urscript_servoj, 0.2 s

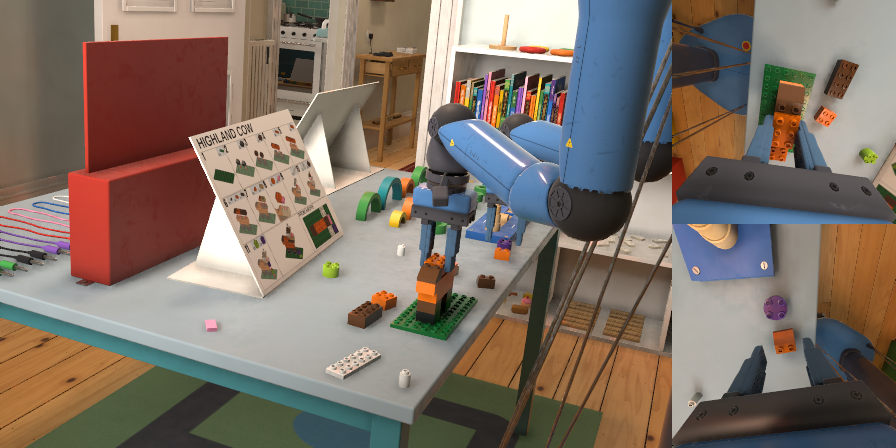R joints 35 -12 105 0 -92 -134, 310 -375 48, 0 0 -100, -99 -16 0, 52. L joints -38 -8 111 0 -103 -49, 318 27 104, 0 0 -100, 100 5 0, 31. Torso joints 733. Base. Camera -66 1207 520, 42 -86 -29, -89 -46 7
servoj([0.6030, -0.2104, 1.8249, -0.0026, -1.6130, -2.3348]) # right
rq_move(114) # right
servoj([-0.6698, -0.1419, 1.9387, 0.0008, -1.7935, -0.8555]) # left
rq_move(172) # left
set_torso([0.733])
set_base([0.000, 0.000, 0.0000])

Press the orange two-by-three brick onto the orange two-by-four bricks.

servoj([0.6018, -0.2092, 1.8236, -0.0030, -1.6132, -2.3337]) # right
servoj([-0.6687, -0.1428, 1.9214, 0.0010, -1.7754, -0.8561]) # left
rq_move(255) # left
set_base([0.000, 0.000, 0.0001])
